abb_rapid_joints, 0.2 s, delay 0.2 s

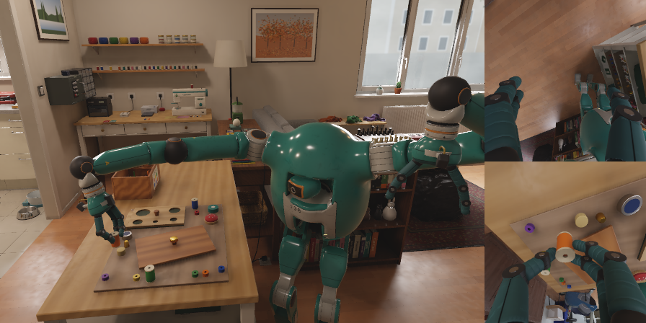R joints 100 69 -75 26 -69 101 -35, 575 -510 105, -6 29 -96, -96 -27 -2, 18, tips 0 -20 145, 12 18 146, -12 13 146. L joints 131 90 -71 99 -62 115 -45, 425 324 335, 0 0 -100, 0 -100 0, 126, tips 0 75 145, 12 -74 147, -12 -74 147. Torso joints 413. Base. Camera 1179 221 662, -85 -40 -34, -42 91 -1
T_ROB_R: MoveAbsJ [100.1,69.0,-75.0,26.1,-68.7,100.6,-34.5], vmax, fine, tool0;
T_ROB_R: g_MoveTo 18.2;
T_ROB_R: Set_thumb [0.0,-19.8,144.7];
T_ROB_R: Set_index [11.5,18.5,146.1];
T_ROB_R: Set_middle [-11.5,12.6,146.1];
T_ROB_L: MoveAbsJ [130.9,90.2,-71.0,99.3,-62.4,114.8,-44.8], vmax, fine, tool0;
T_ROB_L: g_MoveTo 126.1;
T_ROB_L: Set_thumb [0.0,75.1,145.4];
T_ROB_L: Set_index [11.5,-74.1,146.5];
T_ROB_L: Set_middle [-11.5,-74.1,146.5];
Set_torso [413.3];
Set_base [0.0,0.0,0.0];

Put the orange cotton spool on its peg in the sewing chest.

T_ROB_R: MoveAbsJ [103.3,67.5,-78.8,15.7,-75.3,108.8,-69.8], vmax, fine, tool0;
T_ROB_R: g_MoveTo 3.1;
T_ROB_R: Set_thumb [0.0,-11.0,141.8];
T_ROB_R: Set_index [11.5,9.4,143.2];
T_ROB_R: Set_middle [-11.5,6.6,144.0];
T_ROB_L: MoveAbsJ [131.0,90.2,-71.0,99.4,-62.4,114.9,-44.7], vmax, fine, tool0;
Set_base [-0.1,0.0,0.0];
